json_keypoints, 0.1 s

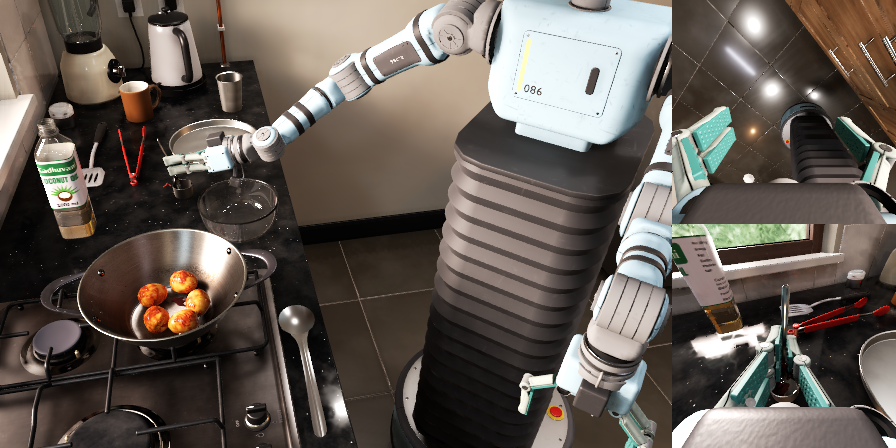R 321 -748 81, 46 -84 -27, -88 -46 -8, 5. L 552 211 117, 0 0 -100, 0 -100 0, 120. Camera 1098 182 793, -67 -42 -61, -54 84 1
{"right": {"points": [265.7, -646.5, 113.9, 332.3, -741.9, 82.0, 310.4, -753.3, 79.9]}, "left": {"points": [552.1, 211.2, 236.7, 552.1, 141.3, 116.7, 552.1, 281.3, 116.8]}}

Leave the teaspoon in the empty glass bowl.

{"right": {"points": [265.9, -646.7, 109.7, 330.4, -743.2, 77.4, 312.7, -752.4, 75.8]}, "left": {"points": [552.0, 211.2, 236.7, 552.0, 141.3, 116.7, 552.1, 281.3, 116.8]}}
